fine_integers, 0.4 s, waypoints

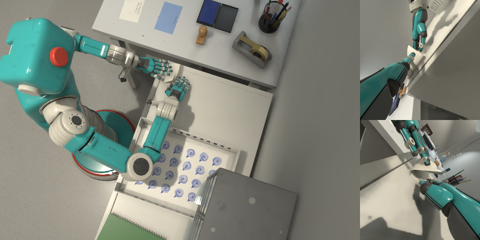R 380 -115 785, 8 13 -99, 75 65 14, 29, tips 32 56 53, 17 92 68, 3 99 69, -11 93 66, -25 81 56. L 351 -12 788, 33 -20 -92, -74 55 -38, 20, tips 37 -69 49, 17 -96 63, 3 -101 67, -12 -96 64, -26 -82 55. Camera 231 -449 1945, 11 20 -97, 90 -44 0
37984,-11467,78502,12905,28354,2353,2940,3179,5610,5280,1694,9155,6777,264,9926,6918,-1112,9291,6583,-2497,8135,5634,35057,-1166,78843,-13050,25814,-4907,1979,3659,-6876,4880,1730,-9598,6262,279,-10091,6724,-1157,-9596,6416,-2639,-8212,5518

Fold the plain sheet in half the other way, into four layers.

37996,-11452,77942,12920,28387,2277,2848,2931,5520,5453,1624,8973,6950,365,9632,7251,-1127,9271,6743,-2495,8149,5637,35035,-1220,78394,-13022,25771,-4975,1933,3737,-6873,4906,1757,-9563,6328,297,-9921,6895,-1152,-9594,6420,-2638,-8230,5524
